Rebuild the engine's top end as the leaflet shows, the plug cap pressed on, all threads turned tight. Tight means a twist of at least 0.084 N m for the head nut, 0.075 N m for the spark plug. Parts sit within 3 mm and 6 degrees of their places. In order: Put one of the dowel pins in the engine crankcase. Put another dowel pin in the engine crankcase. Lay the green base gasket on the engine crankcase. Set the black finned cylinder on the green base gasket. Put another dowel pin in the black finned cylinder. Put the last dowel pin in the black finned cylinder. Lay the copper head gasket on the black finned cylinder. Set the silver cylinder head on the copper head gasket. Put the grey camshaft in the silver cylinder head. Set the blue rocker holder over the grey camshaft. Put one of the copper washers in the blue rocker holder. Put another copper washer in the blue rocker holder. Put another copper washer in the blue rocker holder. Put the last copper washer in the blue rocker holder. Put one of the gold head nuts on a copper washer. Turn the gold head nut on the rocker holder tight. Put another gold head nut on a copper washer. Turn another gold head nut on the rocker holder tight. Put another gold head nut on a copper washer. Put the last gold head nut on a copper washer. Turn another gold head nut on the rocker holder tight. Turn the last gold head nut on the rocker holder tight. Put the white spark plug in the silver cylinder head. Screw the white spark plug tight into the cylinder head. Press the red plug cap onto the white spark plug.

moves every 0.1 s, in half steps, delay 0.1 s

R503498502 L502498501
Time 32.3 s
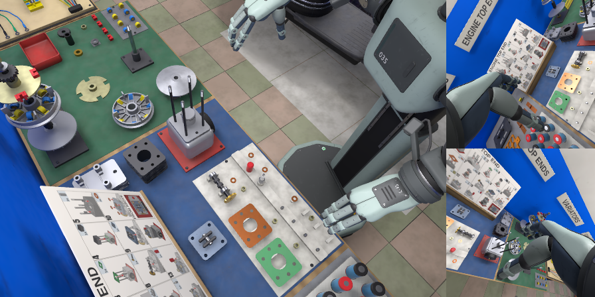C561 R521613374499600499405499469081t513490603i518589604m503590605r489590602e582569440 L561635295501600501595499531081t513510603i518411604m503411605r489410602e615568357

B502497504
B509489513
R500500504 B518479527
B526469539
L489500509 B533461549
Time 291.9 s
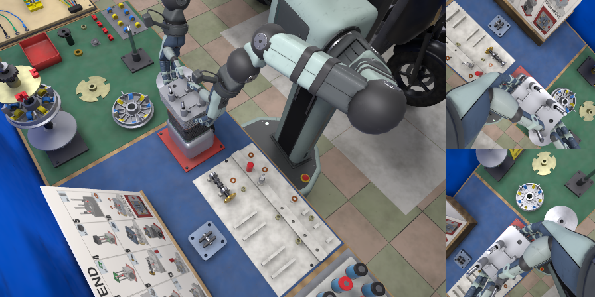C561 R473663390525552418453580536081t513490603i518585605m504589605r489590602e480602484 L487665373433553551480420557081t512510603i518415605m503412605r489410602e568608331

Rr500499500 Lm499528500
hold
Ri499489502 Lm500528501
hold
Rr500500501
Lm499527501
Rm499471500r501500501 L485494524
hold
hold
Rr500499500
Lm500527501
Lm500526501
Rm498471500
Rr500499500
Lm499526501
Rm499472500
hold
Rr500499500 Lm499525501
hold
hold
hold
hold
hold
Lm500524501
hold
hold
Ri500489502r499499500
Lm499524501
Rm499472501
hold
Rm499473501 Lm499523501
hold
hold
Rr501500500
hold
hold
hold
Lm499522501
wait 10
Lm499522501
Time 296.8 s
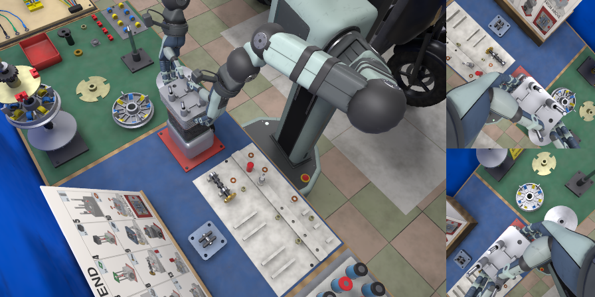C561 R473663390525552418453580536081t513490603i518585605m503590605r490590602e480602484 L487665373433553551480420557081t512510603i517414605m503410605r489409602e568607331

hold
Rm499474500
hold
hold
Rm499474501
hold
Lm499521501
hold
hold
Lm499521502
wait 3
Rr499500501 Lr500501500
R519496481 L489496519
R511496491 L497496509
R503494503m499475501 L504494499
R495490513i500491502 L513492487
R487484525m499481499r501500499 L525484477
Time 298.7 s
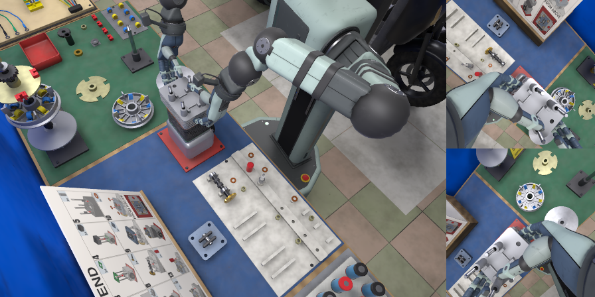C561 R471663392527550418453581534078t513490603i517578607m502582607r489590603e479603486 L488665371432551553482419556079t512510603i517420606m502417607r489410602e570609329

R474474544i500503500m500488499 L537472460i501500500m501509500
R464466555499500497500i500511498m500505500 L544466447i501489498m501492500
R463468551i500513497m501519500 L538468452i500487498m501484499
R472476539m501519499 L528476463i500490498m500483498
R486488523m501514498 L515488482i500495499m500489498
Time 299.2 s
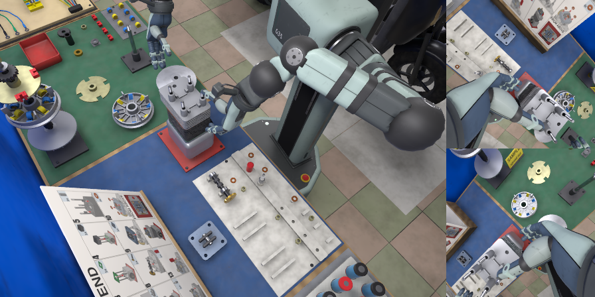C561 R464656403529548417454583532081t513489603i518586605m503579607r490590602e480603498 L497657360432549554484417554081t512510603i518414605m503418607r489410602e584611325

Rm501507499
R502498501
hold
L502498501
hold
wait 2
